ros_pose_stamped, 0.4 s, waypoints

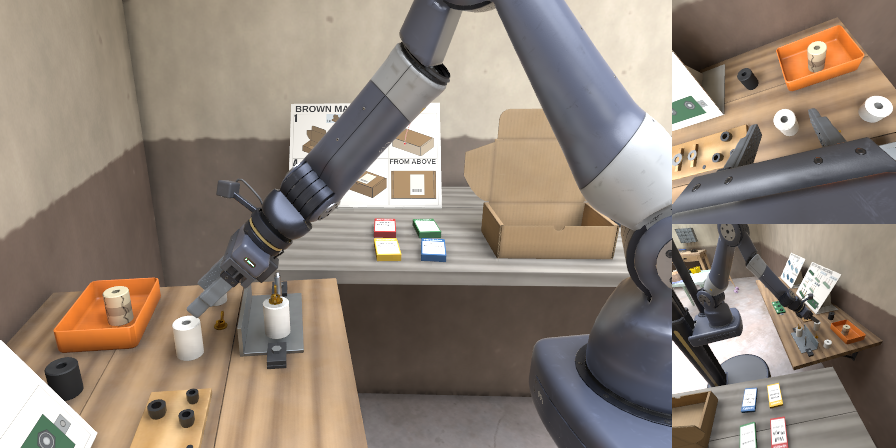R 596 -239 899, 73 -4 -68, -6 -100 -1, 70. Base. Camera 482 437 1253, -11 -93 -35, -99 13 -1
pose: {position: {x: 0.5964, y: -0.2394, z: 0.8987}, orientation: {x: 0.915, y: -0.030, z: 0.402, w: 0.007}}
gripper: {position: 0.0702}
base: {forward: 0.0000, left: 0.0000, turn_left: 0.000}

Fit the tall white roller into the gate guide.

pose: {position: {x: 0.6295, y: -0.2372, z: 0.8355}, orientation: {x: 0.937, y: -0.030, z: 0.347, w: 0.007}}
